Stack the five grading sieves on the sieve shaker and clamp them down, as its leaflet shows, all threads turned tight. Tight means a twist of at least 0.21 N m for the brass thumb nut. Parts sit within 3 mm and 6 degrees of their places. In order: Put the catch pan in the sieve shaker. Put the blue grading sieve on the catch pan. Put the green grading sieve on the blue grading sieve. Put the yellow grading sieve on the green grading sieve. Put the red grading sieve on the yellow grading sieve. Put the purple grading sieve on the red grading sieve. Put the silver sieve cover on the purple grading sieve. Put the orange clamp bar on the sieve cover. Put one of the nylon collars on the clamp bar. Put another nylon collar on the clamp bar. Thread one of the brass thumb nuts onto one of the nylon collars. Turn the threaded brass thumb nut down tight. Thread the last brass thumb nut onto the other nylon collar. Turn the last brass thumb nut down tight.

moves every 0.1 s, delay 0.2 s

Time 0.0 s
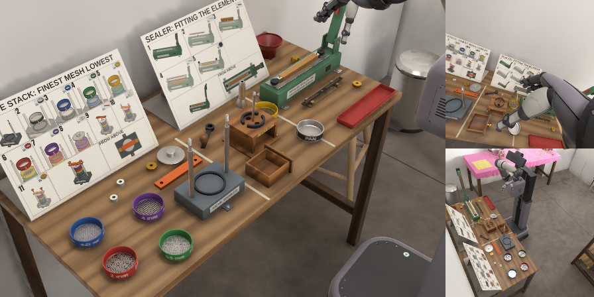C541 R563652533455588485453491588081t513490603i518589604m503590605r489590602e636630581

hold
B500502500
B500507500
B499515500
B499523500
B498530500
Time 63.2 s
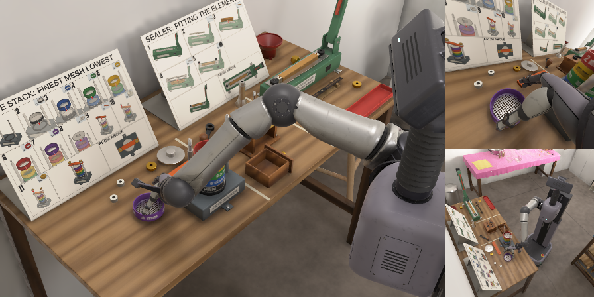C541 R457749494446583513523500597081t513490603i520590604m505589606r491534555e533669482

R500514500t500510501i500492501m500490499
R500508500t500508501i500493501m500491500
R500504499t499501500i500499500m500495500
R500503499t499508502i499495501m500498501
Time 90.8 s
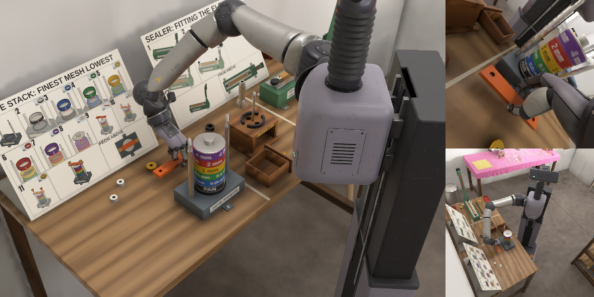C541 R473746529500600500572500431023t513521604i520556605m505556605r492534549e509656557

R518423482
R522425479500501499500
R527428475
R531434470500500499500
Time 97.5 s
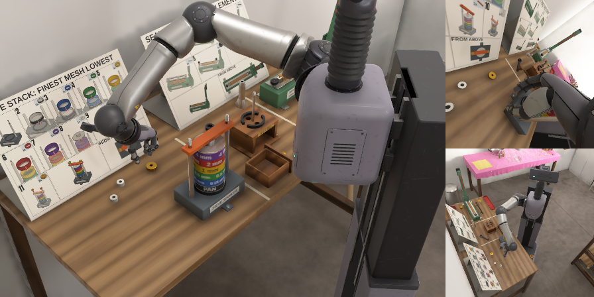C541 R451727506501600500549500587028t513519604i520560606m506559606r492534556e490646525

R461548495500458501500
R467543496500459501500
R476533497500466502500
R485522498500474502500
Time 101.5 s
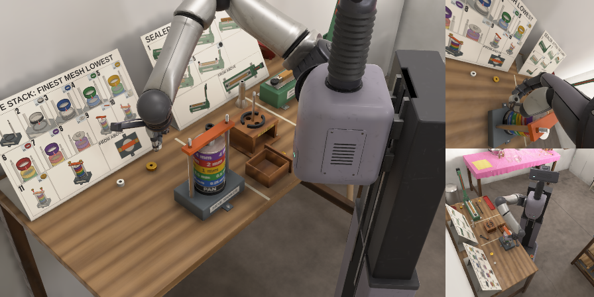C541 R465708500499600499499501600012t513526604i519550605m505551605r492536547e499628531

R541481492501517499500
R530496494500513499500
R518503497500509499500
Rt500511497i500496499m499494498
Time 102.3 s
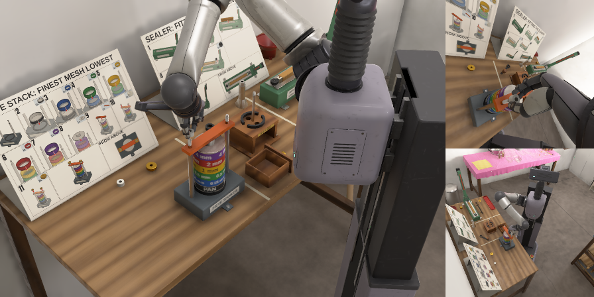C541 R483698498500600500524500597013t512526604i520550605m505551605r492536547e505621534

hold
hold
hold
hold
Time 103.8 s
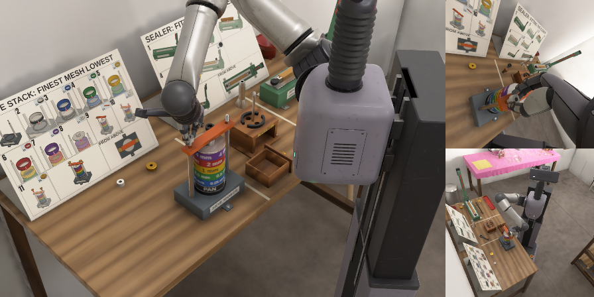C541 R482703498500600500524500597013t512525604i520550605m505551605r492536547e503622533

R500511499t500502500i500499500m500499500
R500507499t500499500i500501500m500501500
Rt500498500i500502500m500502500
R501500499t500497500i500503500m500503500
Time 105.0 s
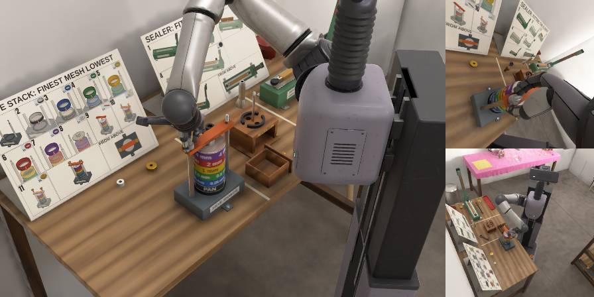C541 R482708498500600500524500597028t512519605i520559605m505560605r492534553e501625532

R500476499r500500501
R499470500500498500500
R496471501500496500500
R488480505501494500500
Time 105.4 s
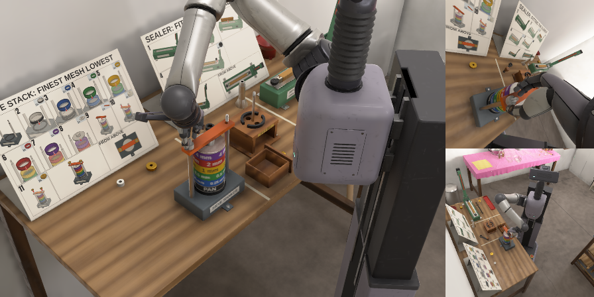C541 R482705498500600500524500597028t512519605i520559605m505560605r492534555e502623532

R479493508501493500500
R469511512501493500500
R462528516500493500500
R457541518500494500500
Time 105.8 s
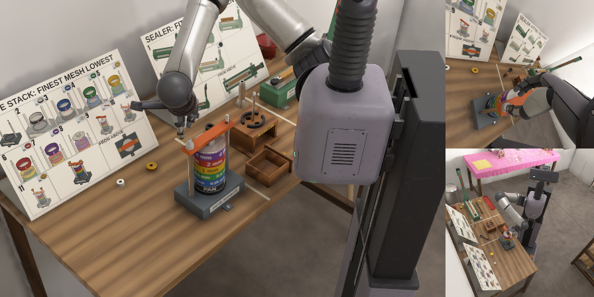C541 R478698499500600500518500598028t512519605i520559605m505560605r492534555e505621534

R454548519500494501500
R454552520500494501500
R454554520500493501500
R455556520500492501500
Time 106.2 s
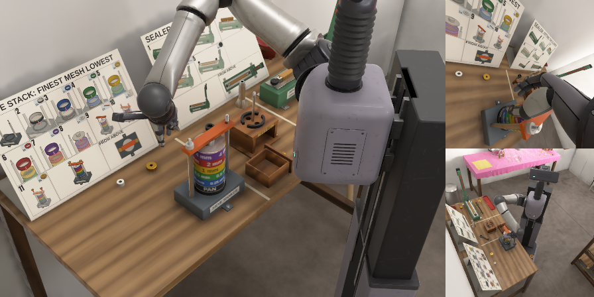C541 R467708504501600500512500599028t512519605i520559605m505560605r492534555e501627533

R455556519500492501500
R456556519500492501500
R456556519500491501500
R458555518500491501500
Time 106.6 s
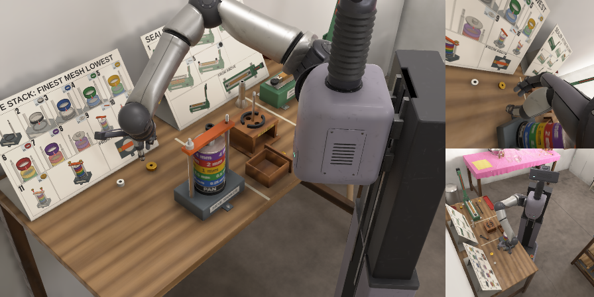C541 R451727511501600500504500600028t512519605i520559605m505560605r492534555e494638531

R461553516500491501500
R468546513501491501500
R476538510501492501500
R485525506500494501500
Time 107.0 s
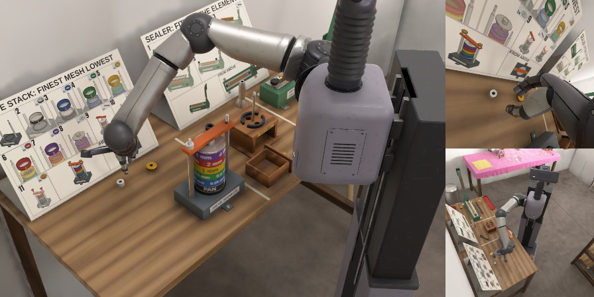C541 R438744517501600500495500600028t512519605i520559605m505560605r492534555e489652526

hold
hold
hold
hold
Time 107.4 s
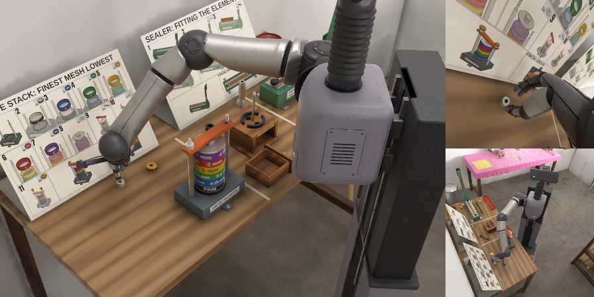C541 R433752519500600500489500599028t512519605i520559605m505560605r492534555e488660523

hold
R501507498
R502515498
R502521498
R501521499t501505500i500497500m500495500
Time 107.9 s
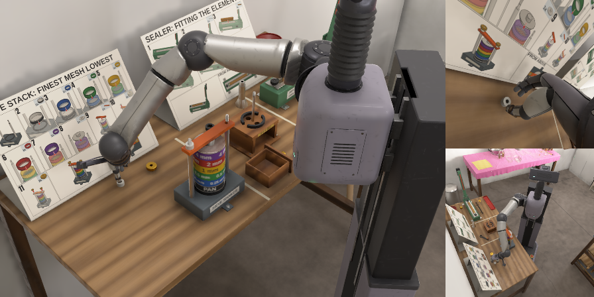C541 R433753519500600500489500599028t512519605i520559605m505560605r492534555e488661523

R501516500t501506500i500496500
Ri500496500m500495500
R501504499t500505500i500496500m500495500
Rt500504500i500496500m500496500
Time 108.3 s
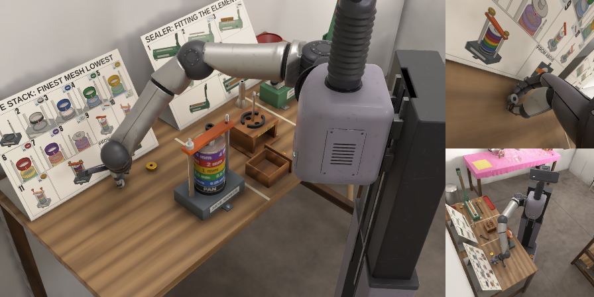C541 R433759519500600500489500599020t513523605i520556605m505556605r492534555e487666521

Ri500496500
Rt500505499i499499500m500498499
Rt501510497i499497499m500495498r500500498
Rt501514495i499495498m500494497
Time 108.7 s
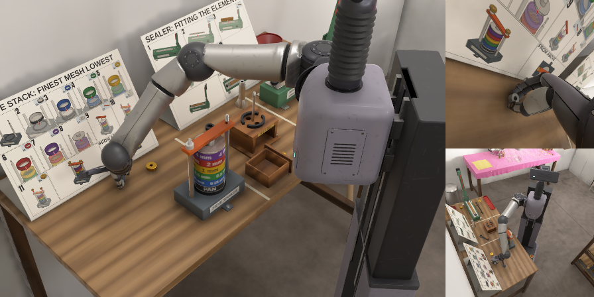C541 R433760519500600500489500599015t513525605i520553605m505552606r492534555e487667521

Rt501512496r500500497
Rt501513496i499493498m500493497
R500498500r500500498
R500490500r500500498
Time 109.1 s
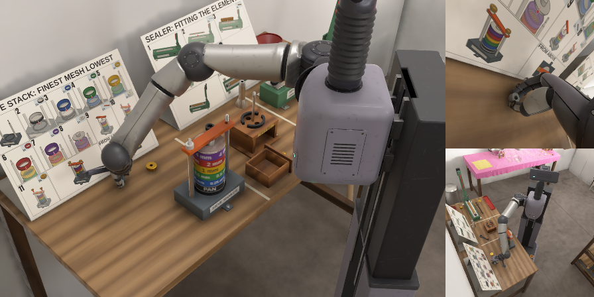C541 R433760519500600500489500599012t513528604i520553605m505551605r492534552e487667521

R501480499r500500498
R505472496
R512468490500501500500r500500498
R522468482
R530470474500500500500
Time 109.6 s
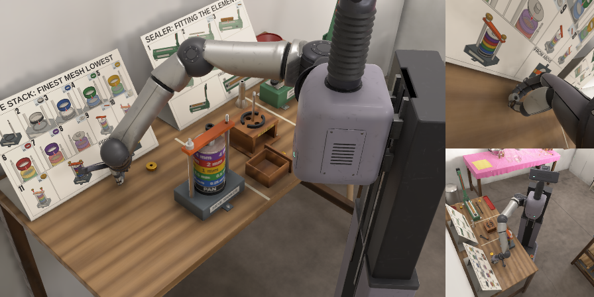C541 R433756519500600500489500599012t513528604i520553605m505551605r492534550e487663522

R533475472t500513496r500501498
R530480474
R521487483
hold
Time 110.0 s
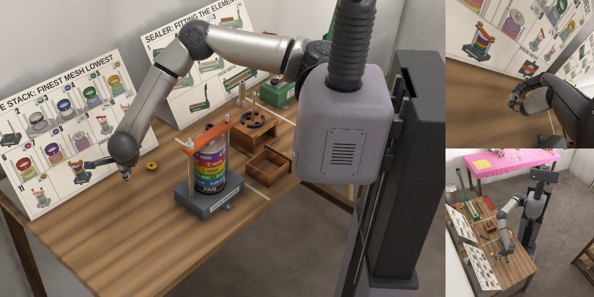C541 R440747512500600500489500599012t513528604i520553605m505551605r492534548e488654524

Rr500501500
hold
hold
hold
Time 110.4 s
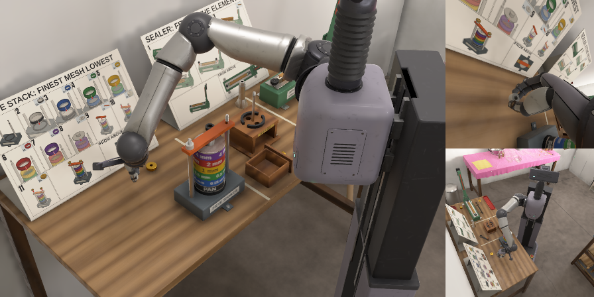C541 R445744508500600500489500599012t513528604i520552605m505552605r492535547e489650524

B500500498
B501501490
B503502479
B505503468
Rt501512496 B506503458
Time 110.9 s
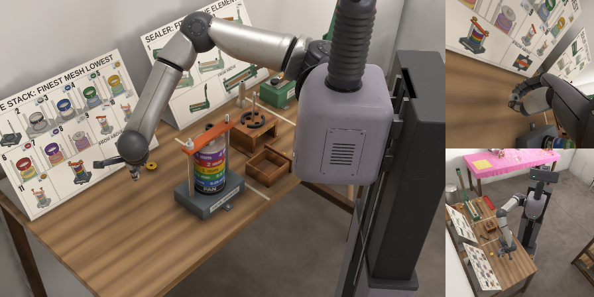C541 R446744510500600500491500600012t513528604i520552605m505552605r492536547e489650525

B507504448
B508505439
B509506432
B510506426
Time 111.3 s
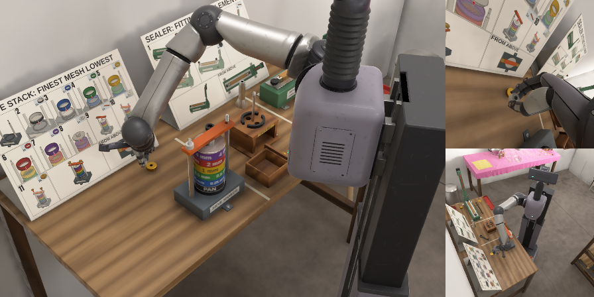C541 R451744525500600500504500600012t513528604i520552605m505551605r492536547e494650533

B511506422
R500499499 B511506419
B511506417
B511506418
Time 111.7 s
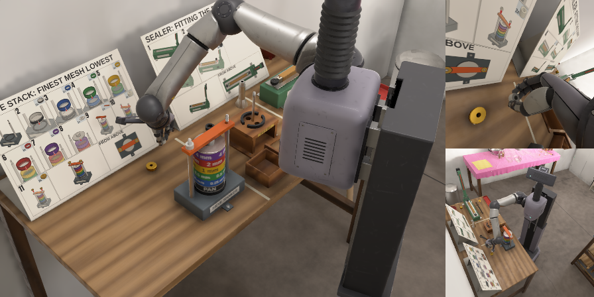C541 R462744547500600500525500597012t513528604i520552605m505551605r492536547e506650545

B511506420
B511506423
B510506428
B509506435
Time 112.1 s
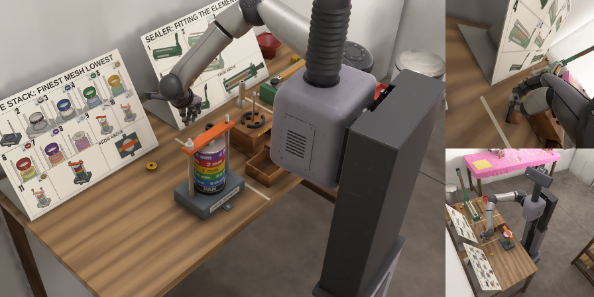C541 R480744568500600500547500588012t513528604i520552605m505551605r492536547e523650556

B507505443
B506504451
B505503461
B504502472
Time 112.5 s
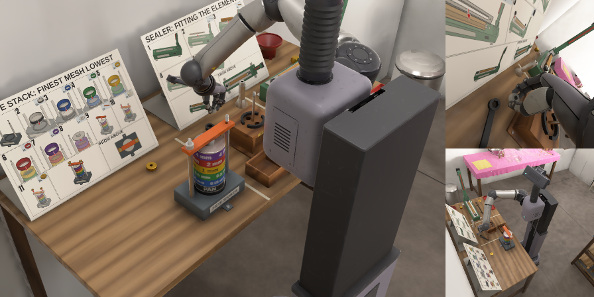C541 R497744581500600500563500578012t513528604i520552605m505551605r492536547e537650561

B503501483
hold
hold
hold
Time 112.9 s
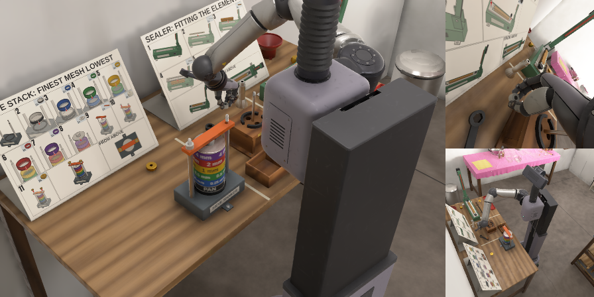C541 R504744586500600500568500573012t513528604i520552605m505551605r492536547e545650563

hold
hold
R500489488
R500478475
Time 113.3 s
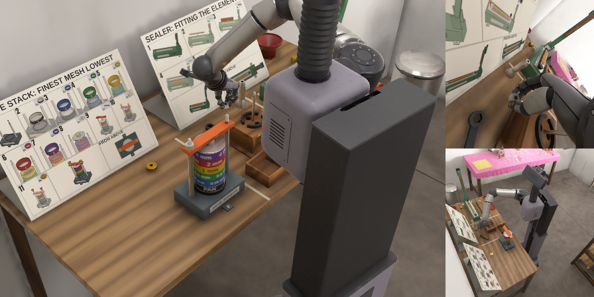C541 R504744585500600500568500573012t513528604i520552605m505551605r492536547e545650563

R500464460
R500455449
R500450443
R500448440
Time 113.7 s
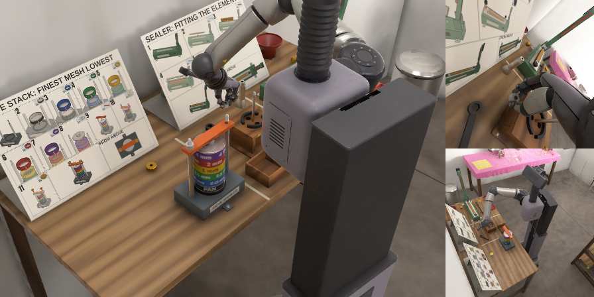C541 R504737578499600500568501573012t513528604i520552605m505551605r492536547e545646563

R500447439
R500446438
R500446438
R501447438
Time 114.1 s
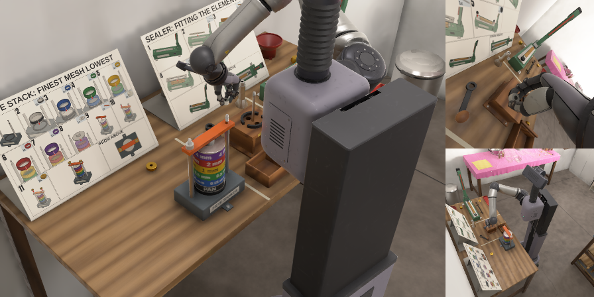C541 R504724563499600500568501573012t513528604i520552605m505551605r492536547e546635559

R501448437
R501451436
R501459437
R502470440
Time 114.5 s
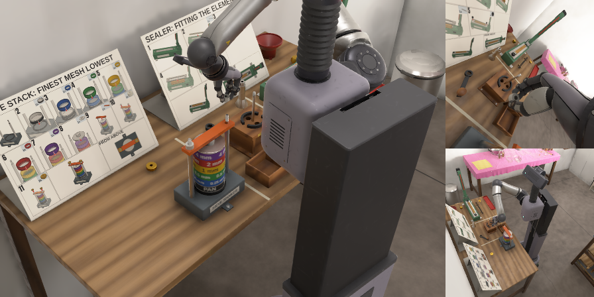C541 R504705542499600500568500573012t513528604i520552605m505551605r492536547e545625554

R502487450500501499500
R501500463
R501506478
R500505489499501500500
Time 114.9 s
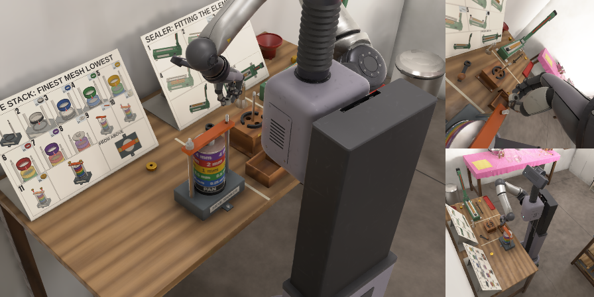C541 R505697524500600501568500573012t513528604i520552605m505551605r492536547e541618546

hold
hold
hold
hold
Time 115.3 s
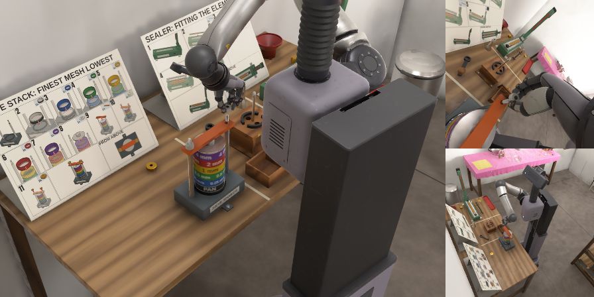C541 R505698521500600500569500572012t513528604i520552605m505551605r492536547e538619544

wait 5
R500503499
R499506499
R499508499
R499508499
R500508499
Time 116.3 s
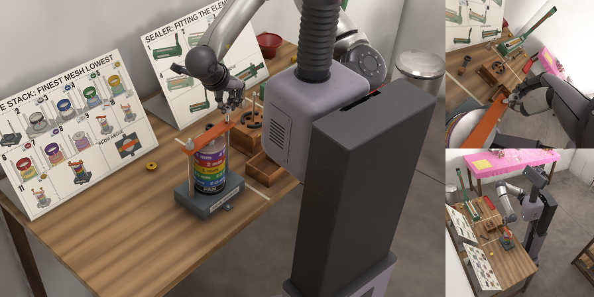C541 R505699521500600500569500572012t513528604i520552605m505551605r492536547e537619544

R500508499
R500511499
R500513499
R500515499
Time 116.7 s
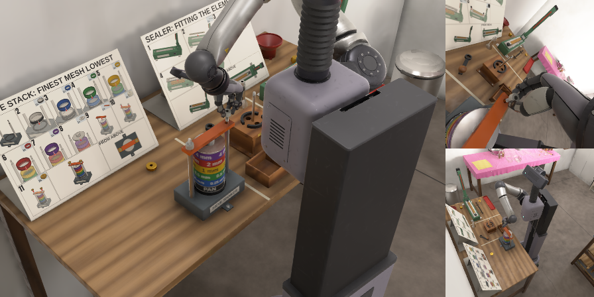C541 R505702520500600500569500572012t513528604i520552605m505551605r492536547e536620544

R500515499t501509498i499495499m500495499
R500512500t500503499i500498499m500498499
Rt500499500i500501500m500501500
Rt500498500i500502500m500502500
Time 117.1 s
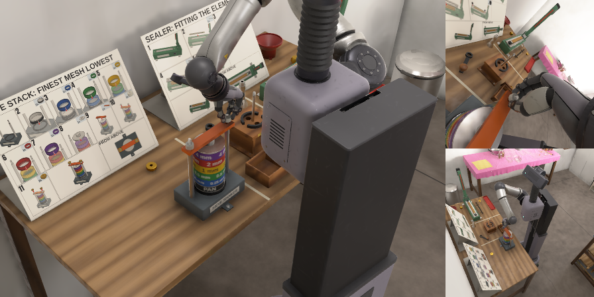C541 R505706520500600500569500572012t513528604i520553605m505552605r492536547e534622544

R500500499t500497500i500504500m500504500
Rt500496500i500504500m500504500
Rt500493500i500505500m500506500r500499504
Rt500495500i500503500
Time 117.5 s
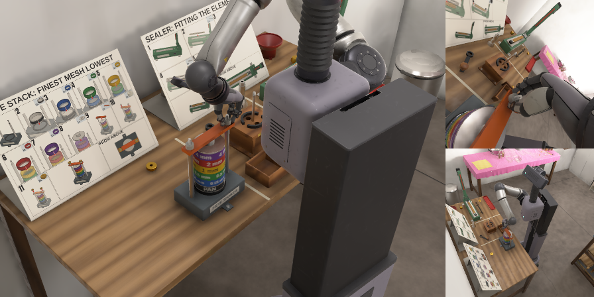C541 R505708520500600500569500572017t513525604i520555605m505554605r492536547e533623544

Rr500499505
Rr500499504
Rr500499504
hold
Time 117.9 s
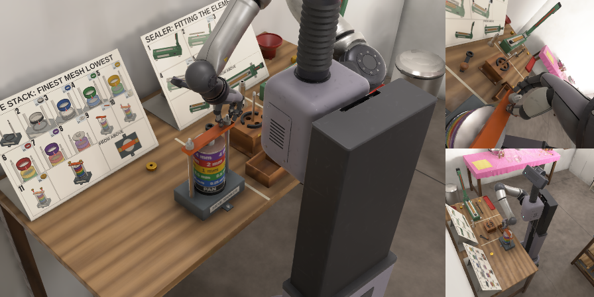C541 R505708520500600500569500572028t512519605i520559605m505559605r492535551e533623544

hold
R500500500
R501500500
hold
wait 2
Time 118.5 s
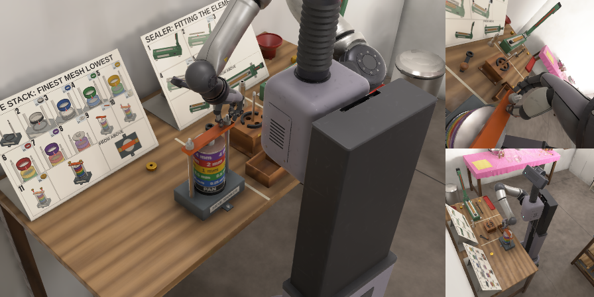C541 R505708520500600500569500572028t512519605i520559605m505560605r492534555e533623544

R500486500
R499474500500498500500t500496500i500504500m500504500
R494467501500491500500t500495500i500505500m500505500
R487469503500482500500
